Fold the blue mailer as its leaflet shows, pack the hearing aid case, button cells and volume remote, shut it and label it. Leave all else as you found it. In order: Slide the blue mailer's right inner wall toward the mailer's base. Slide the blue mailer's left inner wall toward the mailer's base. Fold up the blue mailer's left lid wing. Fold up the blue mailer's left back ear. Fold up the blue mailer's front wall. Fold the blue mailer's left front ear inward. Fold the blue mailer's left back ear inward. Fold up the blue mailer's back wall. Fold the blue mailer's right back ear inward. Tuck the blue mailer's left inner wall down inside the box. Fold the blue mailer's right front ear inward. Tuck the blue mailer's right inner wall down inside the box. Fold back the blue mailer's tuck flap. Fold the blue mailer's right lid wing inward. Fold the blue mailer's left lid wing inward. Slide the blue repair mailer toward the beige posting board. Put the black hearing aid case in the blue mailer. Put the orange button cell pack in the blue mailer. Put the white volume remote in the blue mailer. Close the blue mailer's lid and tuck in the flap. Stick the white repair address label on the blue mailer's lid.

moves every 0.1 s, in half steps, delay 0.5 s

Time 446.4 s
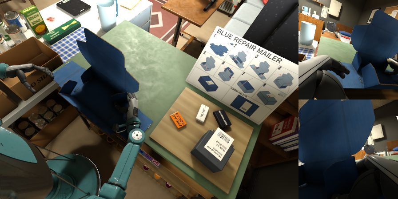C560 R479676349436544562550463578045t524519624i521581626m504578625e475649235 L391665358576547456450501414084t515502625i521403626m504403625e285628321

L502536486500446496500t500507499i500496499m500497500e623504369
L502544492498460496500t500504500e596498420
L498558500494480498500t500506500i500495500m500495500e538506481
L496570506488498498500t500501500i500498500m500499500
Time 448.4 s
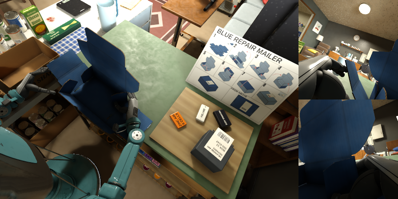C560 R479676349436544563550463578045t524520624i521581626m504578625e474649236 L402662361595520523515536408096t515509624i521396625m504397625e313645277

L559488535511550526500
L555490531515548538500
L535496521511530530500
hold
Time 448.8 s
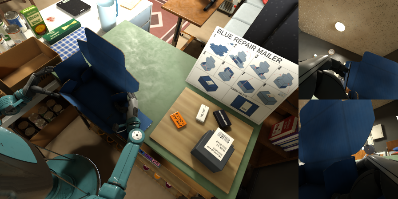C560 R479676349436544563550463578045t524520624i521581626m504578625e474649236 L412656354600505503499560420096t515509624i522396625m504397625e307648296

hold
hold
Li499502501
L510500502504504512500t499498501
